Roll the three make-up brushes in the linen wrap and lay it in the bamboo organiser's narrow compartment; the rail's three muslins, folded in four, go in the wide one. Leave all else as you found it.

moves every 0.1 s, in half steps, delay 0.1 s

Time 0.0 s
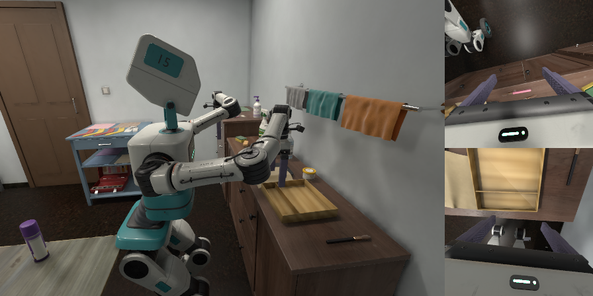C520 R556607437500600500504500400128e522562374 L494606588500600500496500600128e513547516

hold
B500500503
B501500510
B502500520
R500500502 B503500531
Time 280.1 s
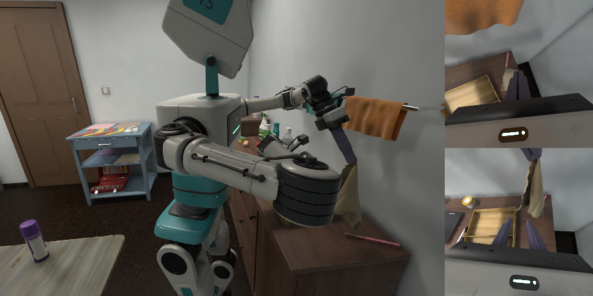C520 R581600404568568527512526404040e532544312 L605572397542584465488468406002e581535493

hold
hold
hold
hold
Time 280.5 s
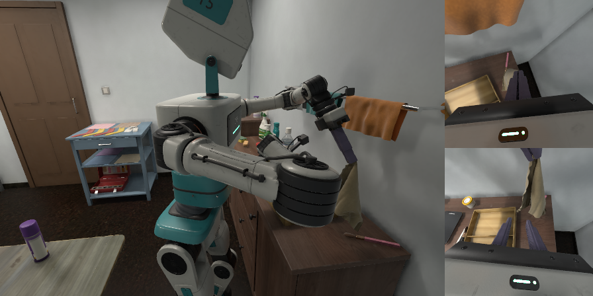C520 R581600404568568527512526404040e532544312 L605572397542584465488468406002e581535493

hold
hold
hold
hold
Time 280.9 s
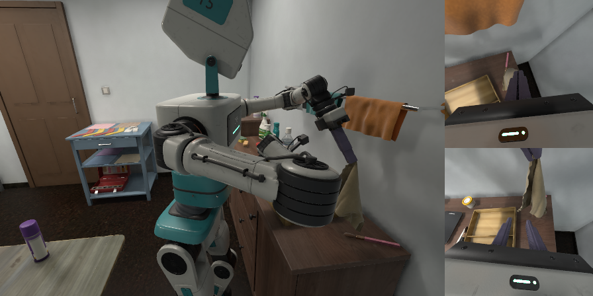C520 R581600404568568527512526404040e532544312 L605572397542584465488468406002e581535493

hold
hold
hold
hold
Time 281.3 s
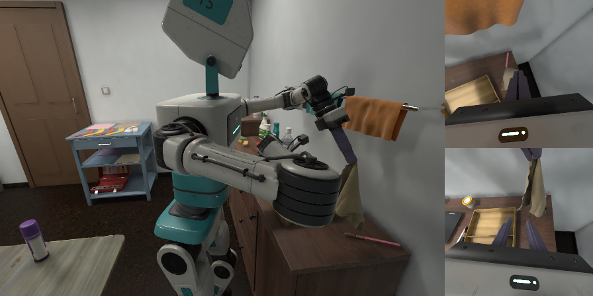C520 R581600404568568527512526404040e532544312 L605572397542584465488468406002e581535493

hold
hold
hold
hold
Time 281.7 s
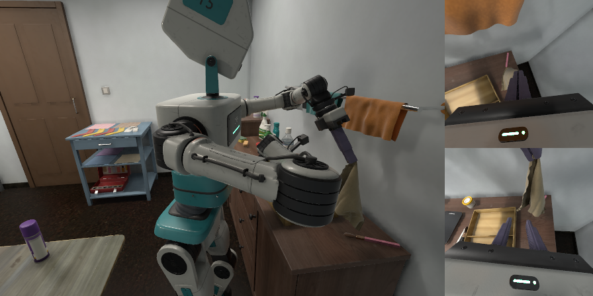C520 R581600404568568527512526404040e532544312 L605572397542584465488468406002e581535493

hold
hold
hold
hold
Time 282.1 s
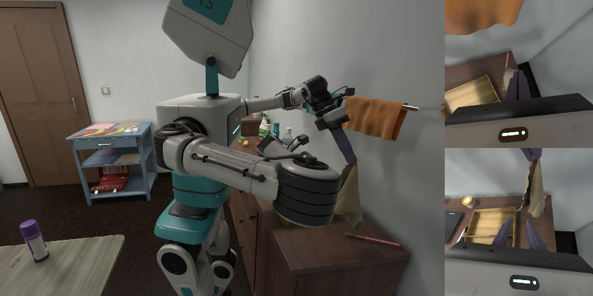C520 R581600404568568527512526404040e532544312 L605572397542584465488468406002e581535493

hold
hold
hold
hold
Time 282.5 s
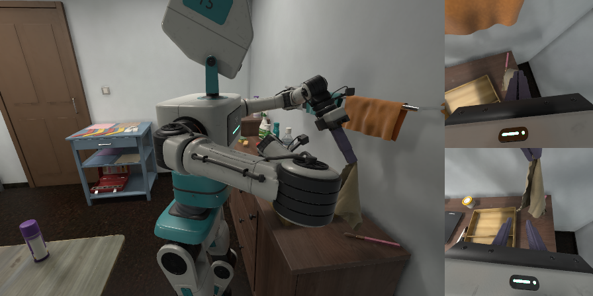C520 R581600404568568527512526404040e532544312 L605572397542584465488468406002e581535493

hold
hold
hold
hold
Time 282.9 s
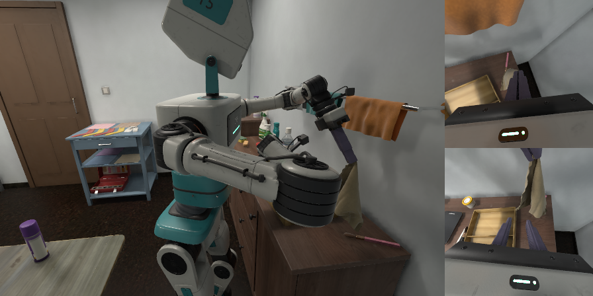C520 R581600404568568527512526404040e532544312 L605572397542584465488468406002e581535493

hold
hold
hold
hold
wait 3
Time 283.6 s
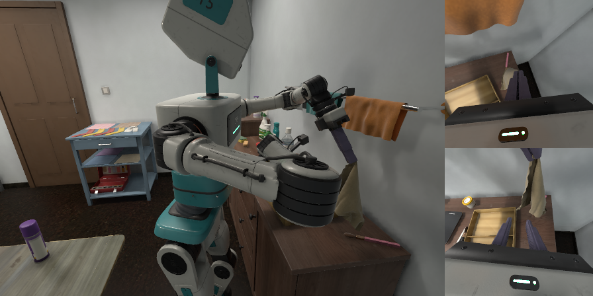C520 R581600404568568527512526404040e532544312 L605572397542584465488468406002e581535493

hold
hold
hold
hold
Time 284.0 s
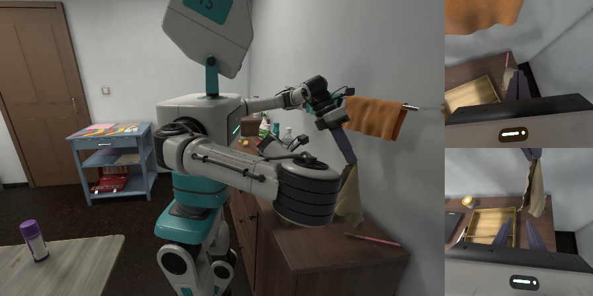C520 R581600404568568527512526404040e532544312 L605572397542584465488468406002e581535493

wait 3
R510502503498502498500
R520506504498504496500
R528510505496508496500
R531510508497508494500
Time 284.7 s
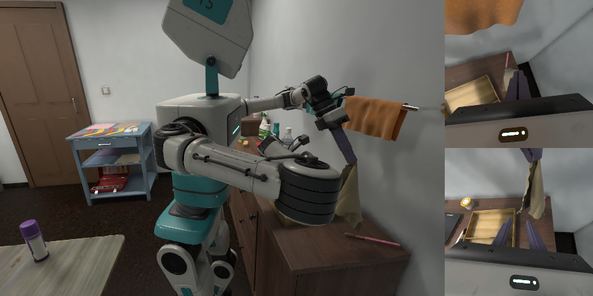C520 R584601405570567525510525404040e534545315 L605572397542584465488468406002e581535493

R531512508497508494500
R530516505497510494500
R530518505496508496500
R529516507498504496500
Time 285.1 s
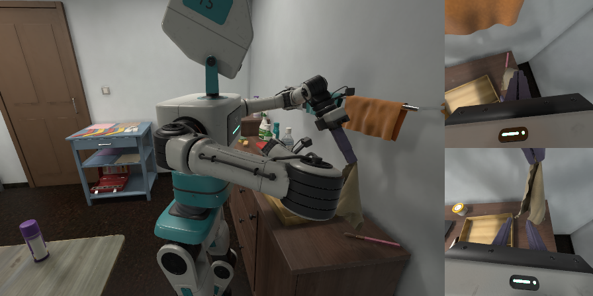C520 R591604407574565518504522402040e538548321 L605572397542584465488468406002e581535493

R528518505
R524522505
R518518504500500500500
R510510503
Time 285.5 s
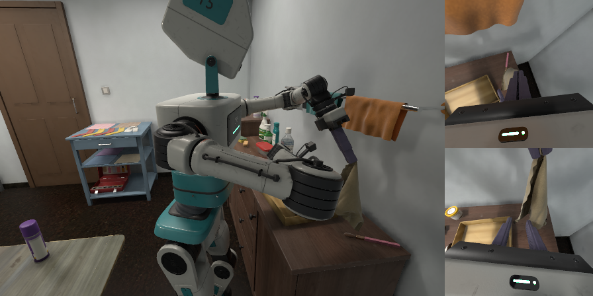C520 R597608408575564516503521402040e539551323 L605572397542584465487468406002e581535493

R504504502
hold
hold
R500500500500500500460
hold
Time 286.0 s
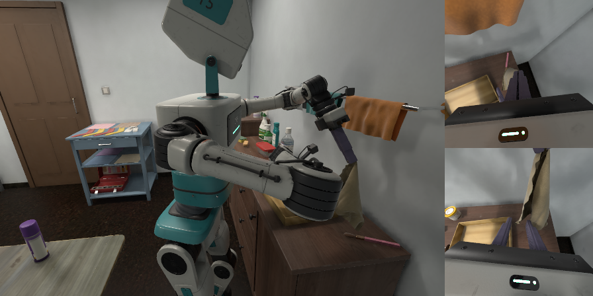C520 R598609408575564516503521402040e540551324 L605572397542584465488468406002e581535493

hold
hold
hold
hold
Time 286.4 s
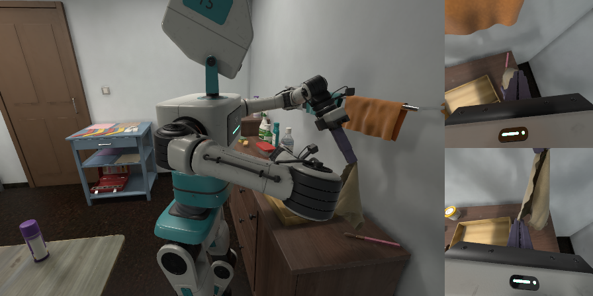C520 R598609408575564516503521402002e540551324 L605572397542584465488468406002e581535493

hold
hold
hold
hold
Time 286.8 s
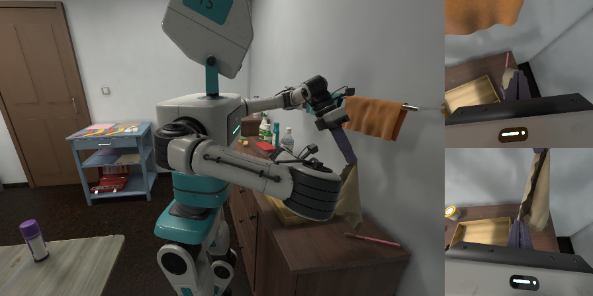C520 R598609408575564516503521402002e540551324 L605572397542584465488468406002e581535493

hold
hold
hold
hold
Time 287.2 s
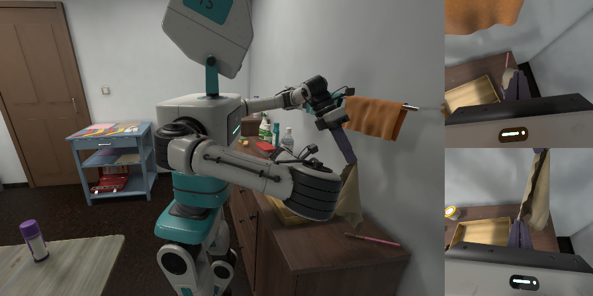C520 R598609408575564516503521402002e540551324 L605572397542584465488468406002e581535493

hold
hold
R498500500 L500500500500498500500
R490498499500500504500 L500502500498494504500
R480494496499498508500 L500504502495490508500
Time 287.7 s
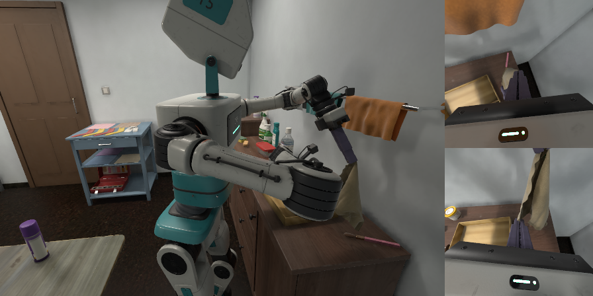C520 R597609408575564516503521402002e540551324 L605572397542584466489467406002e581535493

R472492495497496510500 L502504504493486511500
R466490496497496510500 L502504504492484513500
R466488494497498512500 L502506502492482513500
R466486494497498512500 L502506502490482513500
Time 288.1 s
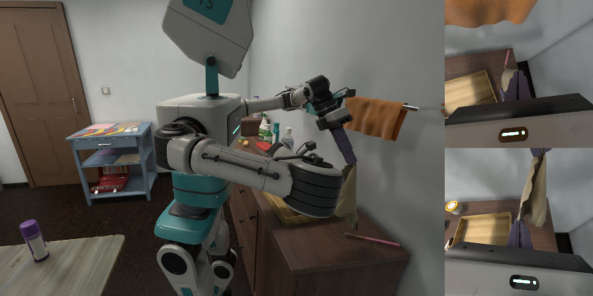C520 R591607407570570517504520402002e539547322 L605573398538586466502462408002e581536493

R466486494499496512500 L500506504490482513500
R466486494498496514500 L499506506490482513500
R468484494496498514500 L500506504490482513500
R468484494497498512500 L500506504490482513500
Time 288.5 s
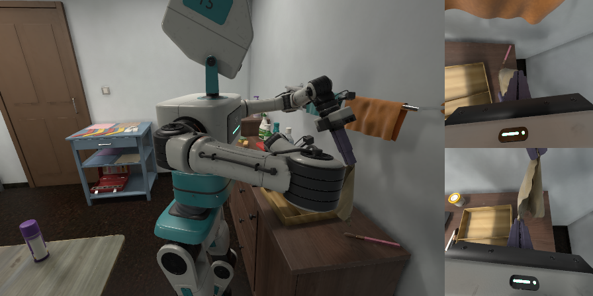C520 R583604406562576517505518402002e538542320 L605574399534587464519456412002e581538495

R468482494499496512500 L499506506490482513500e497498510
R469482492498496514500 L500506504492482513500
R470480495496496516500 L500504504493482511500
R470478495496496516500 L499506506492482513500
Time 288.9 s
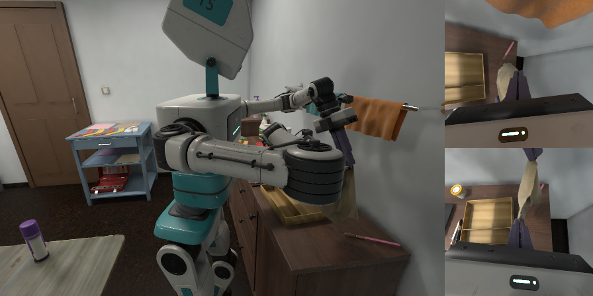C520 R576600404554582517505517402002e536537318 L605575400531588463536453419002e580539496

R473478493498494516500 L499506506494482513500
R473478491498494516500 L497506506494482513500
R475476491496496516500 L497508506494480513500
R475474493496496516500 L497508508494480513500
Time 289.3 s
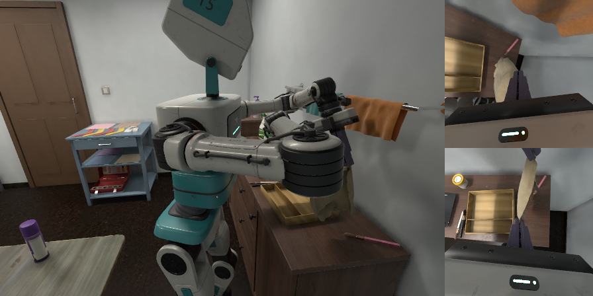C520 R570595402543588518507516402002e534533316 L605577401527589463552454428002e580540497

R476472495498494516500 L497508508494482513500
R477474493498494516500 L497508506494482513500
R479472492496496514500 L495506506494480513500
R481470492497496512500 L495506508494480513500
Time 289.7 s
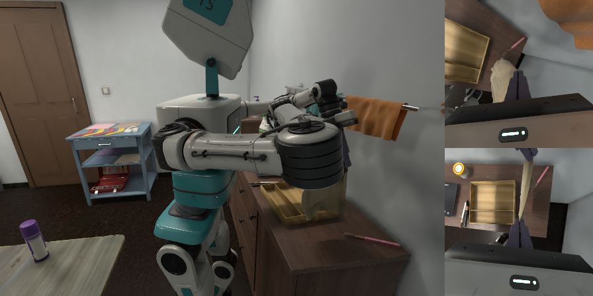C520 R565588401532593518509515402002e533529315 L604579403523590463566458438002e580542499

R483470494497494510500 L495508508495482511500
R485470494497494510500 L497508508495482511500
R489478495497496508500 L497506506497486510500
R492486497499498506500e498488500 L500504504497490506500
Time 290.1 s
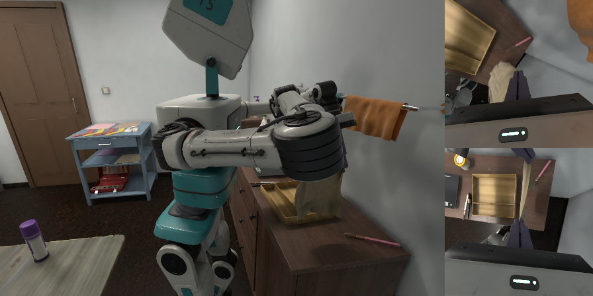C520 R561582400524596517512514402002e532526315 L603580404519590462578462450002e580543500

Re498488500
R498498500
hold
hold
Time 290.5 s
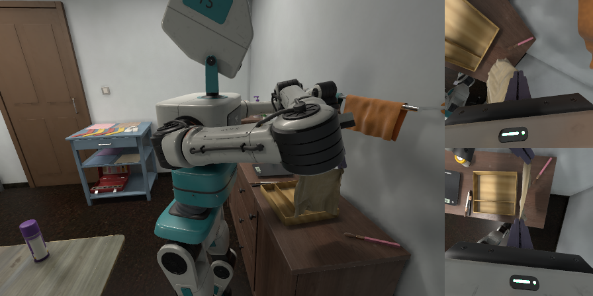C520 R561580399522596517513514402002e532524315 L602580404519590462580463453002e579543501

hold
hold
hold
hold
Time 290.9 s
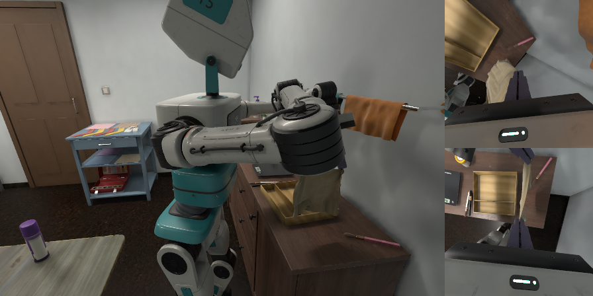C520 R561580399522596517513514402002e532524315 L602580404519590462580463453002e579543501

hold
hold
hold
hold
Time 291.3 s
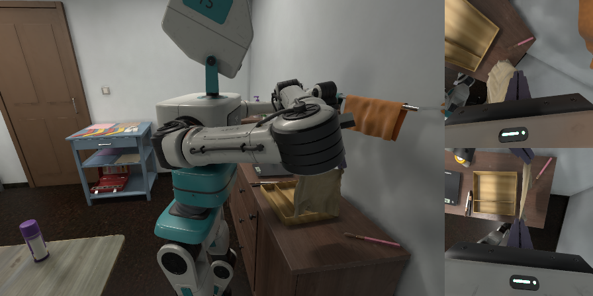C520 R561580399522596517513514402002e532524315 L602580404519590462580463453002e579543501

hold
hold
hold
hold
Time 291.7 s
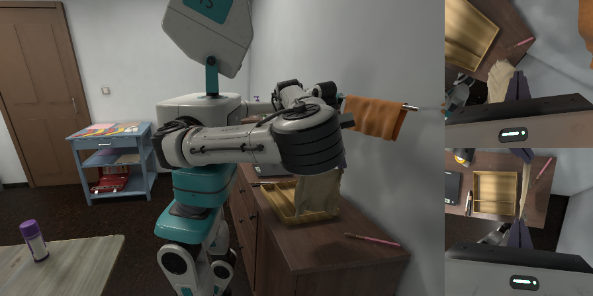C520 R561580399522596517513514402002e532524315 L602580404519590462580463453002e579543501

hold
hold
hold
hold
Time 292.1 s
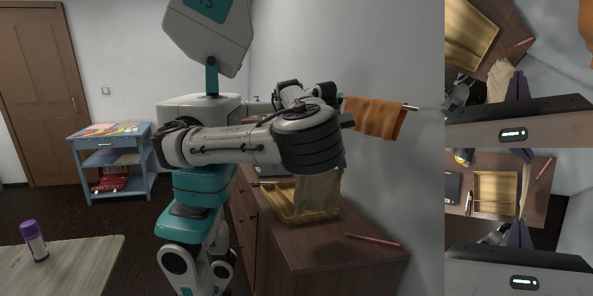C520 R561580399522596517513514402002e532524315 L602580404519590462580463453002e579543501

hold
hold
hold
hold
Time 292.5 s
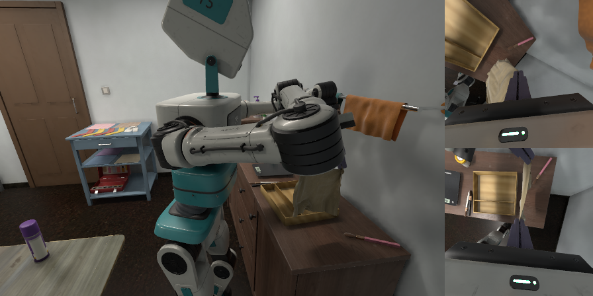C520 R561580399522596517513514402002e532524315 L602580404519590462580463453002e579543501

hold
hold
hold
hold
hold
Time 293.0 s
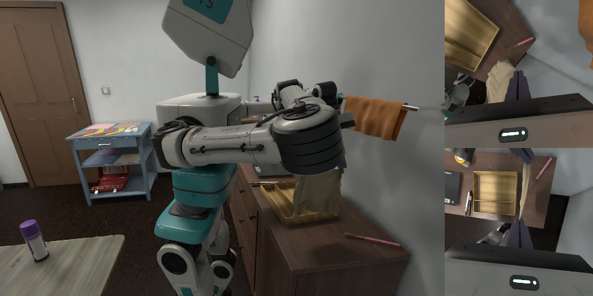C520 R561580399522596517513514402002e532524315 L602580404519590462580463453002e579543501

hold
hold
hold
hold
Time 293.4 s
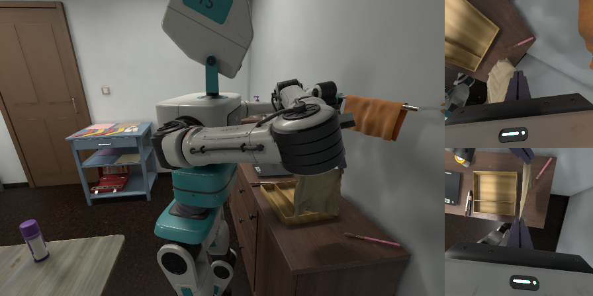C520 R561580399522596517513514402002e532524315 L602580404519590462580463453002e579543501

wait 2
R497502512 L500500514
R495502528 L499502530
R496504540 L495504542500500500500
R495506546 L495506546
